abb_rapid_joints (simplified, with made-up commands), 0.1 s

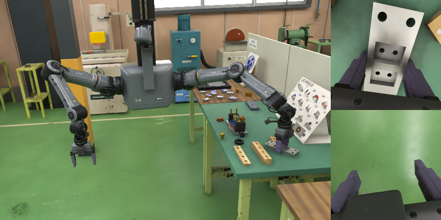R joints -36 127 8 125 -47 7 142, 363 -394 782, 0 0 -100, 0 -100 0, 94. L joints -62 132 18 53 -55 44 131, 520 646 835, 0 0 -100, -54 84 0, 58. Torso joints 267. Base. Camera 1716 -105 1574, -93 11 -36, 14 99 -4
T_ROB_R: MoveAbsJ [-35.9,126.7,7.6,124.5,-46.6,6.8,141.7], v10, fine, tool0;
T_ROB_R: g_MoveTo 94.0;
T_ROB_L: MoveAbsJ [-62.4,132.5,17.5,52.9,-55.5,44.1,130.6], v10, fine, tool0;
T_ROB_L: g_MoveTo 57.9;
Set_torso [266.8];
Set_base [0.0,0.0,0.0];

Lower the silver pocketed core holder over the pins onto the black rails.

T_ROB_R: MoveAbsJ [-36.0,126.8,7.8,124.5,-46.6,6.8,141.8], v10, fine, tool0;
T_ROB_L: MoveAbsJ [-61.6,132.8,17.0,52.7,-56.1,44.7,130.1], v40, fine, tool0;
T_ROB_L: g_MoveTo 47.9;
Set_base [0.0,0.1,0.0];
